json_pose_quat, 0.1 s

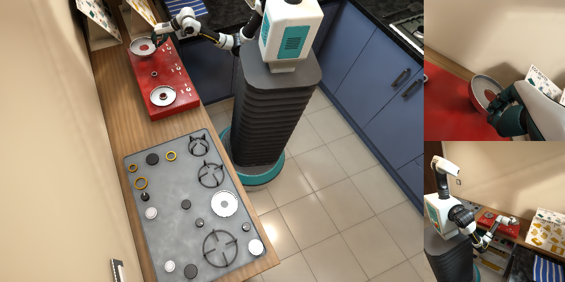R 557 -266 1036, 40 1 -92, 92 2 40, 0, tips 15 43 123, 24 53 126, 6 54 125, -10 43 56, -22 42 51. Base. Camera 371 874 1975, -4 -48 -87, -100 10 0
{"arm": {"position": [0.557, -0.266, 1.036], "rotation": [0.141, 0.686, 0.699, 0.147], "gripper": 0.000, "thumb": [0.015, 0.043, 0.123], "index": [0.024, 0.053, 0.126], "middle": [0.006, 0.054, 0.125], "ring": [-0.010, 0.043, 0.056], "little": [-0.022, 0.042, 0.051]}, "base": [0.000, 0.000, 0.000]}

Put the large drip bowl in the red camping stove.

{"arm": {"position": [0.557, -0.264, 1.032], "rotation": [0.139, 0.683, 0.702, 0.147], "thumb": [0.023, 0.091, 0.087], "index": [0.016, 0.023, 0.108], "middle": [0.004, 0.026, 0.105], "little": [-0.021, 0.041, 0.051]}}
